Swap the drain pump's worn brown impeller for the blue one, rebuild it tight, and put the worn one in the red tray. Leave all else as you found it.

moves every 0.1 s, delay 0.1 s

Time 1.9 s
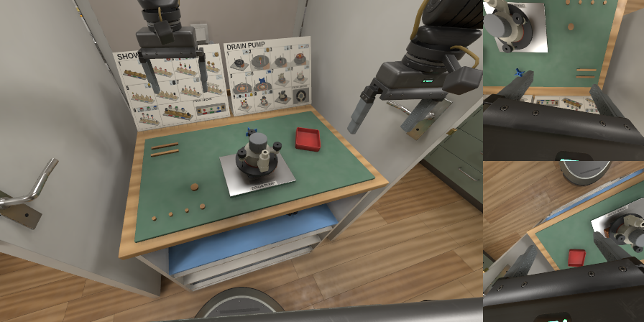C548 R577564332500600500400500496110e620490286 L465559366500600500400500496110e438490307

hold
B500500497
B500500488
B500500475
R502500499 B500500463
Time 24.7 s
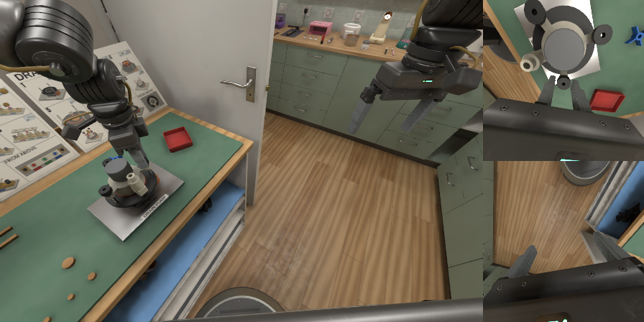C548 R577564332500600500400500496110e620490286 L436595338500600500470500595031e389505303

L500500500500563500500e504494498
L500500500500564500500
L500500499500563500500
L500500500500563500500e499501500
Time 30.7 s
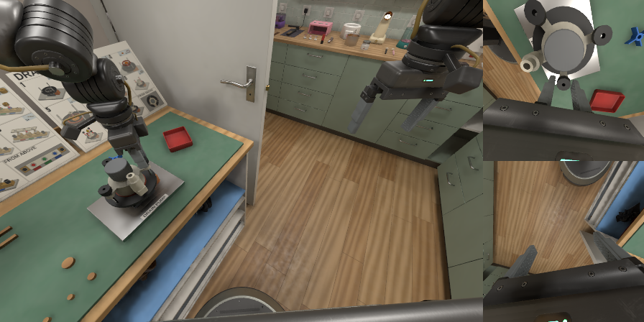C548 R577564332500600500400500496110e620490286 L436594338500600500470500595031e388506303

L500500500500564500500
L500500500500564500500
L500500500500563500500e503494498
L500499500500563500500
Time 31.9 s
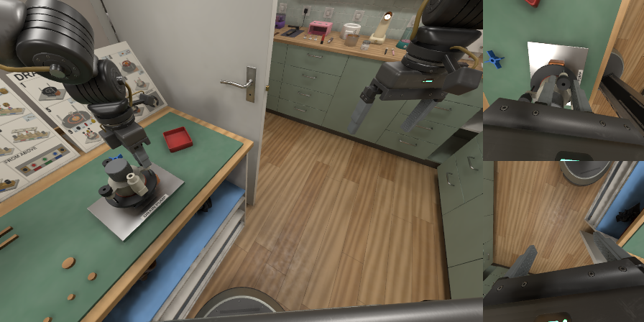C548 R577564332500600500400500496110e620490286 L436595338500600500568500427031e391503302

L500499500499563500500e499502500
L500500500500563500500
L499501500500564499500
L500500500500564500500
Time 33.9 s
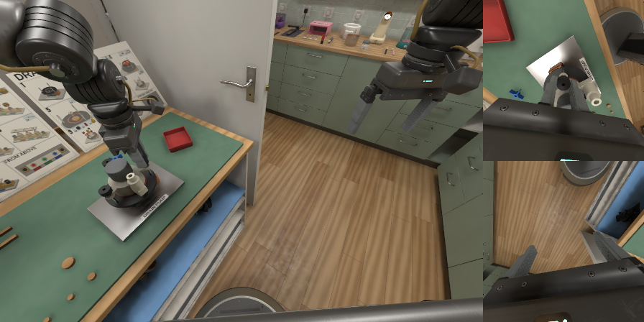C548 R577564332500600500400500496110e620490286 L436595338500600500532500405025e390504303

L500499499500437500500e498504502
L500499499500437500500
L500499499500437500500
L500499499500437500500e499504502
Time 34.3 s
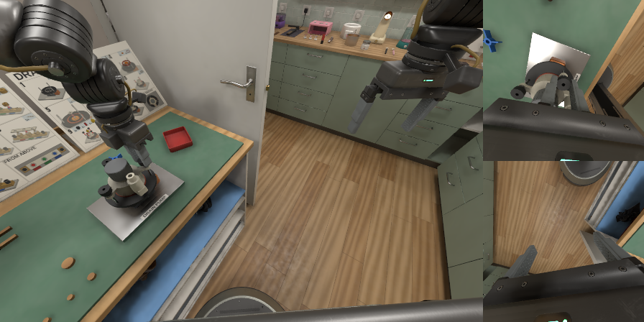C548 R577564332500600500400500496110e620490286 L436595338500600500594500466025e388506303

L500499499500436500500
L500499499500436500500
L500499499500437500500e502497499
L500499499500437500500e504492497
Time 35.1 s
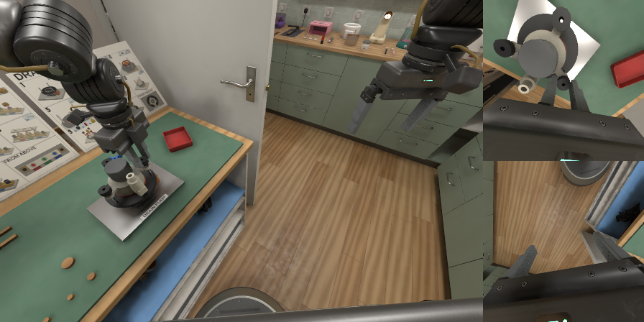C548 R577564332500600500400500496110e620490286 L436594338500600500512500599025e387508304

L500500500499437500500e503494498
L500499500500437500500
L500499500500437500500e499500500
L500499499500441500500
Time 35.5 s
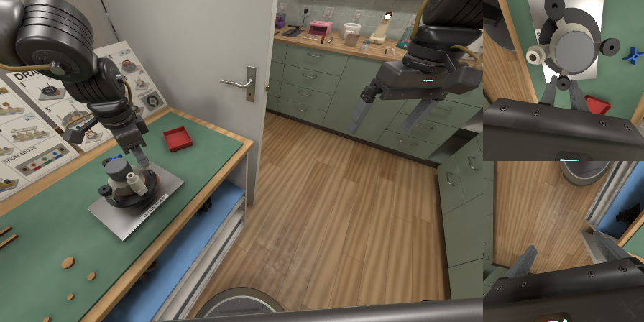C548 R577564332500600500400500496110e620490286 L436594339499600500430500571025e388507304

L500499500500462500500
L500498500500484500500
hold
hold
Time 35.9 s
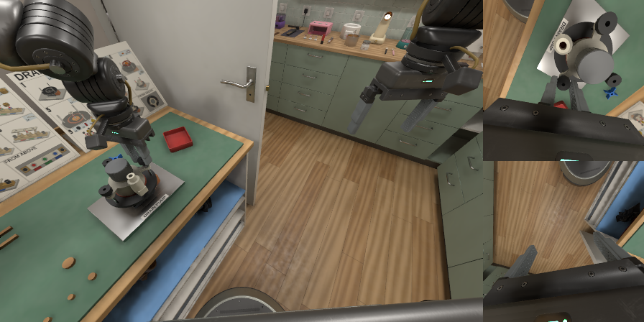C548 R577564332500600500400500496110e620490286 L436594338500600500403500522025e388508304

hold
hold
L499487502500510500500
L496477506500520500500e505481489
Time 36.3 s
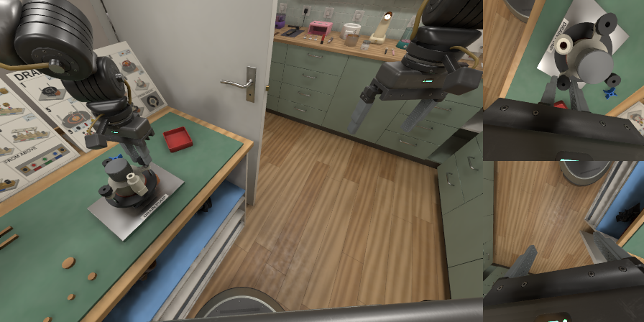C548 R577564332500600500400500496110e620490286 L436594338500600500403500523025e388508304

L489480517500532500500e507482491
L482494529500541500500e508493500
L477511538500549500500e508505509
L475524541500554500500e509511515
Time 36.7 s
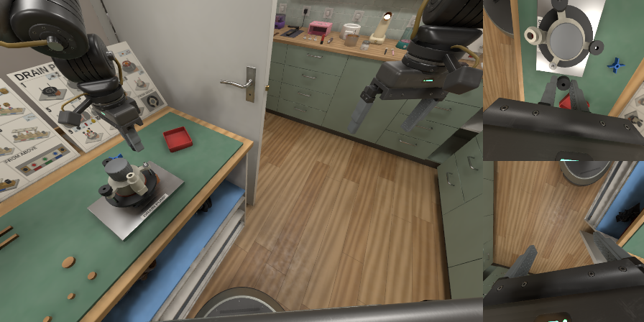C548 R577564332500600500400500496110e620490287 L431587347500600500425500566025e390503302

L475532540500557500500e507521520
L477534537501556500500e504528521
L478538535501556500500e503535522
L479540533501556500500e503538522
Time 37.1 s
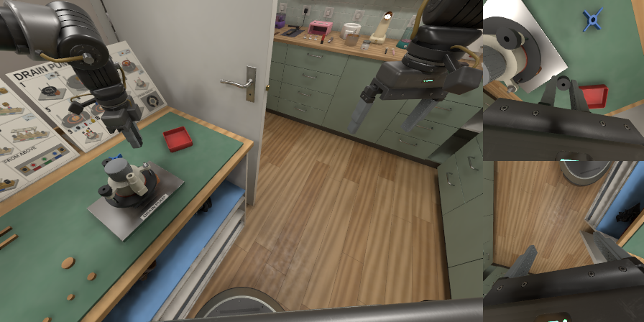C548 R577564332500600500400500496110e620490286 L422600363500600499495501600025e393510309

L481543530501556500500e505538521
L484543525501551500500e505537518
L490536515501534501500e501531511
L496527505501517501500e498523506
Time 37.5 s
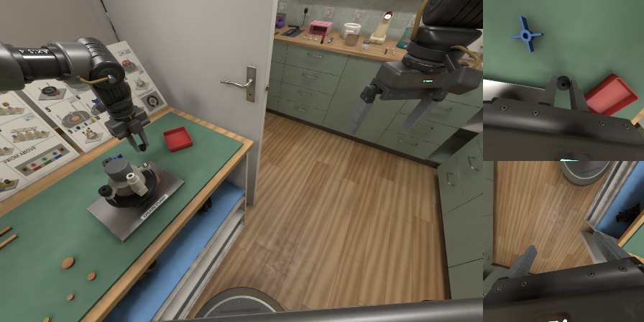C548 R577564332500600500400500496110e620490286 L415617374500600499563501578025e396525318

L500514500501506500500
L500505499
hold
hold
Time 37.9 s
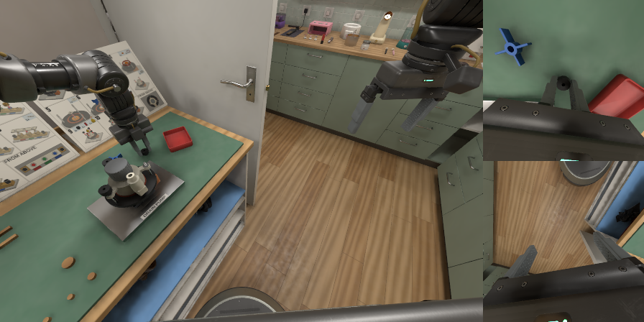C548 R577564332500600500400500496110e620490286 L414622375500600500570500572025e396531320

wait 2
L501500500500500500511
hold
L500500500
hold
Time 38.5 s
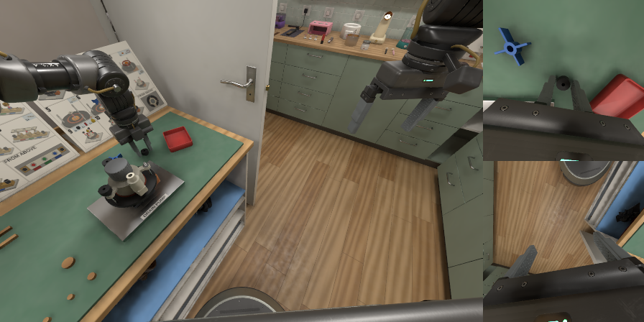C548 R577564332500600500400500496110e620490286 L414622375500600500570500572036e396531320

L500497500500501500500
L500485499500510500500
L500470498500522500500
L501458493500539500500
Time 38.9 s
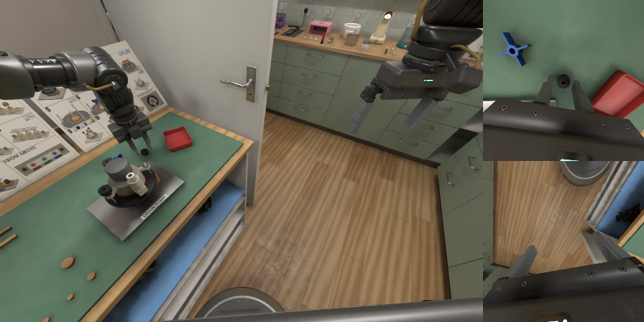C548 R577564332500600500400500496110e620490286 L414618375500600500576500565036e396530319

L503453487500552500500e497466485
L503454479500559500500
L503459473500560500500
L504464466499560500500
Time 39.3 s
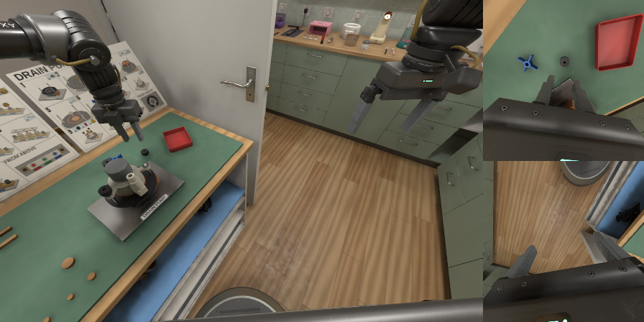C548 R577564332500600500400500496110e620490286 L415600369500600500600500497036e394516313

L505468461499561500500
L506473457499561500500e482477470
L506477456499561500500
L506481454499560500500
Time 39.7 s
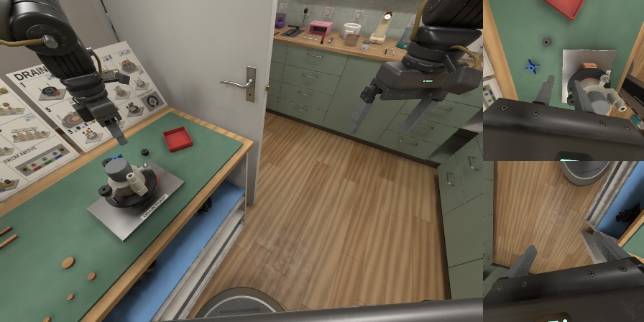C548 R577564332500600500400500496110e620490286 L417588353500600500563501422036e388503301

L506485453499560500500
L507489451499560500500
L507493450499561500500e484489469
L507498449499561500500
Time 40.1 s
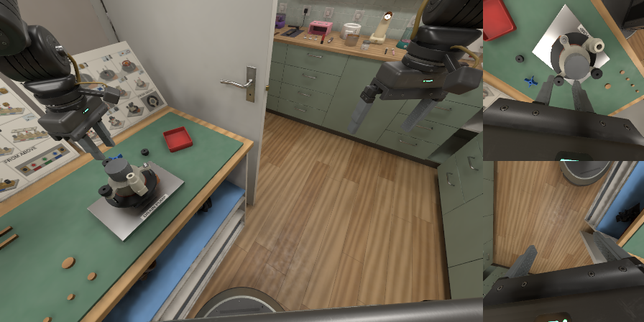C548 R577564332500600500400500496110e620490286 L419582333499600501482501402036e381497289

L506504452499558499500e480506480
L505511466499545499500e483512492
L502516481499530500500e490512501
L501512493499514500500
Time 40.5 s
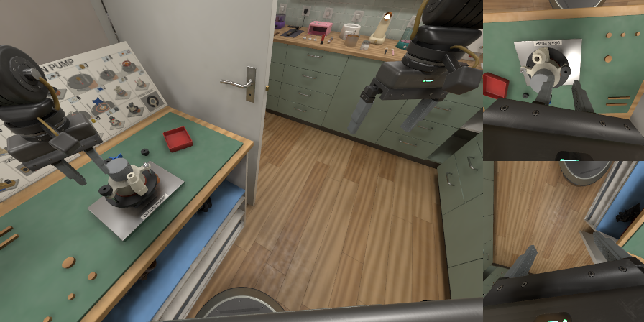C548 R577564332500600500400500496110e620490287 L421584317500600501422500438036e373498280

L501505498499505500500
hold
L501500499
hold
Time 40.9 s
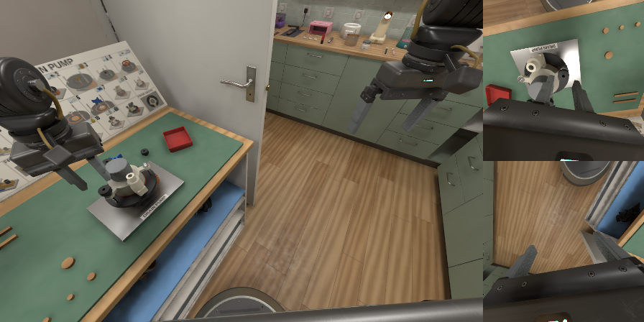C548 R577564332500600500400500496110e620490286 L421586316500600500417500445036e372499281

hold
hold
L500506500500501500500
L500513500500502500500
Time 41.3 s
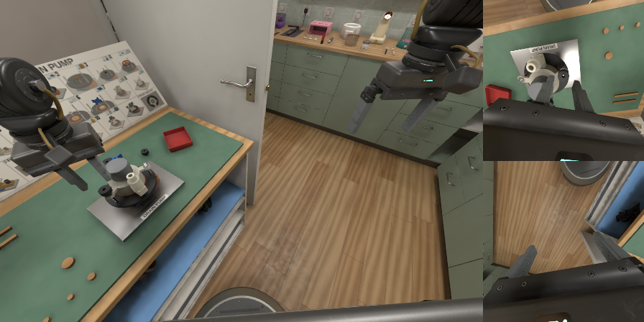C548 R577564332500600500400500496110e620490286 L421587316500600500417500445036e373499281

L500517500
L500516500
L500512500
L500508499
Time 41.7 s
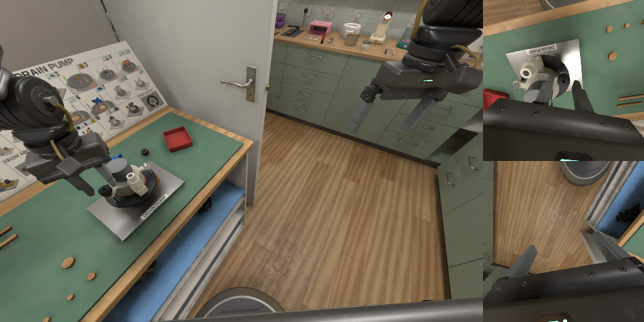C548 R577564332500600500400500496110e620490286 L422593316500600500416500446036e372503284

L500504499
L500502500500500500479
L500500500500498500500
L500500500500493500500
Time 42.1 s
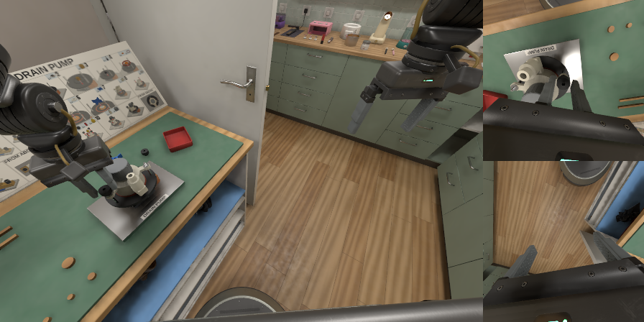C548 R577564332500600500400500496110e620490286 L421595316500600500416500446024e372504285

L500500500500473500500e500498498
L500500500500451500500
L500500500500439500500e500498499
L500500500500436500500
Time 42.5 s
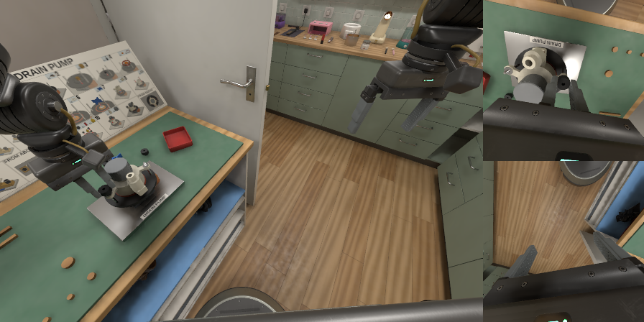C548 R577564332500600500400500496110e620490286 L421594316500600500449500414023e372503285

L500500500500436500500e500498499
L499500499501436500500
L499500499501437500500e500498498
L500500499500437500500
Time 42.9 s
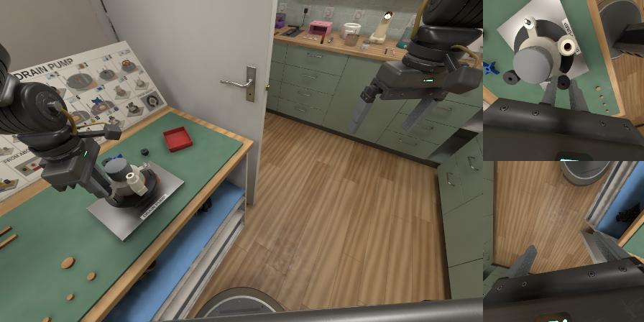C548 R577564332500600500400500496110e620490286 L421595316500600500536500407023e372503285

L500500499500437500500e496507503
L500500498500437500500
L500500498500436500500
L500500498500437500500
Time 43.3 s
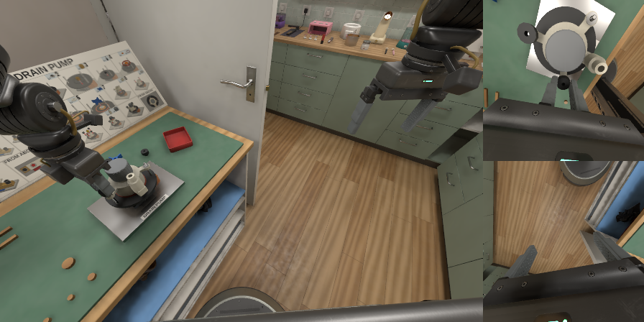C548 R577564332500600500400500496110e620490286 L421595316500600500596500470023e371505285

L500500498500437500500e502498499
L501500498500436500500
L501500498500436500500
L501500498499436500500e501498500
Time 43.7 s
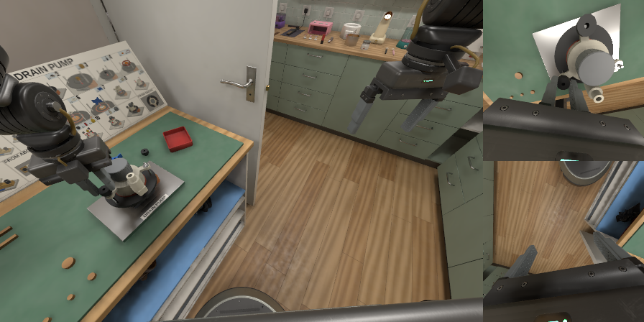C548 R577564332500600500400500496110e620490286 L421595316500600501582500557023e371505285

L501500498499438500500
L501500498500437500500
L502500499500437500500e501499501
L502500499500436500500
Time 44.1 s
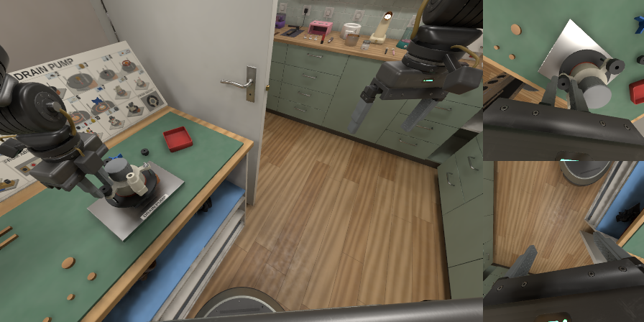C548 R577564332500600500400500496110e620490286 L421594316499600500507500600023e371505285

L502500499500437499500e501497499
L502500499500437499500
L502500500500436500500
L502500500500441500500e501499500
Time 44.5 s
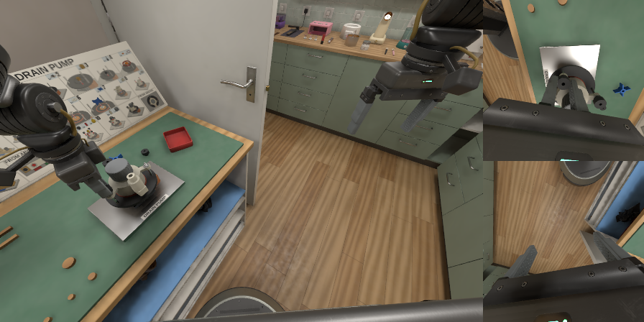C548 R577564332500600500400500496110e620490286 L421595316500600500426500568023e372504285

L502500500500462500500
L501500500500485500500
hold
hold
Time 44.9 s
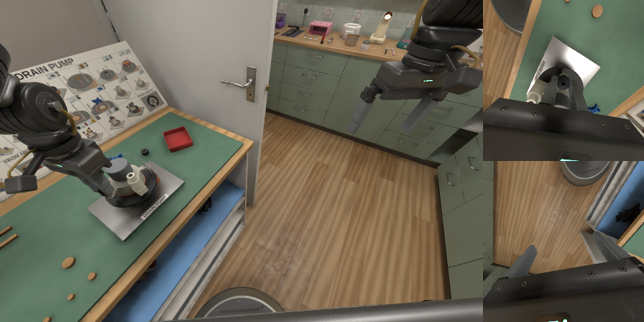C548 R577564332500600500400500496110e620490286 L421594316499600500404500528023e372503285

L501500500500502500510
L501500500500508500508
L501500500500528499500
L501500500500550499500e499501499
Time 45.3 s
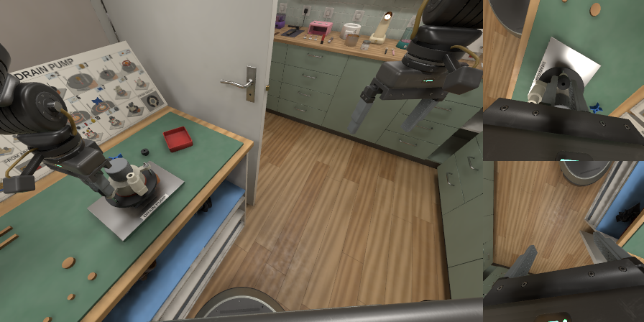C548 R577564332500600500400500496110e620490286 L421594316500600500407500536030e372503285

L500500500500561500500
L499500500500564500500
L500500500500564500500e500501501
L500500500500564500500
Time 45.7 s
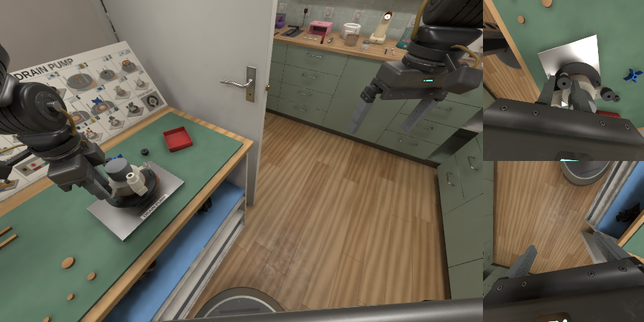C548 R577564332500600500400500496110e620490286 L421595316500600499465501594031e371504285

L500500500501563500500e501499500
L500500500500563500500
L500499500500563500500
L499500500500563500500e500501500
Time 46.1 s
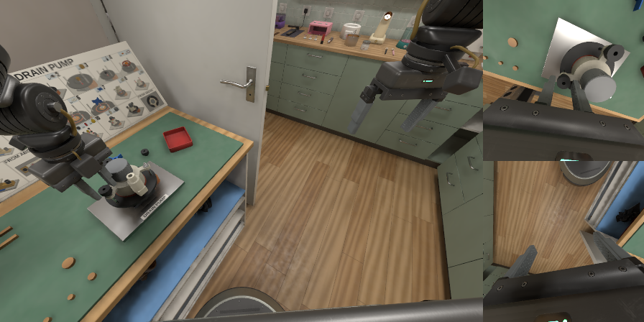C548 R577564332500600500400500496110e620490286 L421595316500600500552500586031e371505285

L499500500500564500500
L500500500500563500500
L501500500500563500500e500501501
L500500500500563500500
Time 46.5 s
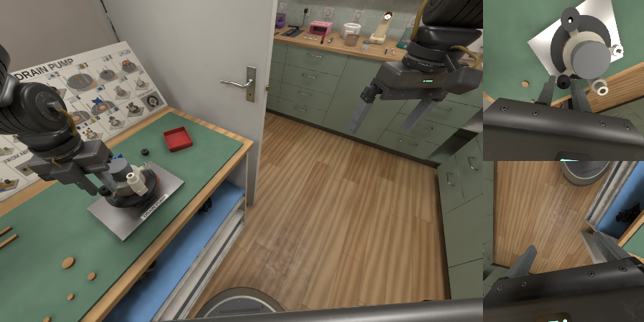C548 R577564332500600500400500496110e620490286 L421595316500600500599500512031e371505286

L500500500500563500500e500499499
L500500500500563500500
L500500500500563500500
L500500500500563500500e499501500
